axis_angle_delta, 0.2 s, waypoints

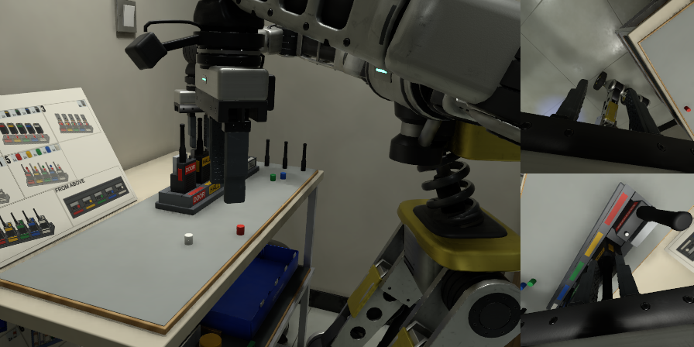R 463 -232 954, 0 0 -100, 89 45 0, 24. L 350 336 1039, 0 0 -100, 33 -94 0, 54. Base. Camera 312 781 1180, 1 -96 -28, -100 -2 4

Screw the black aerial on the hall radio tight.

right position: -0.1 -0.1 0.0; rotation: 0.00 0.00 1.00 30.0
left position: 0.0 0.0 0.0
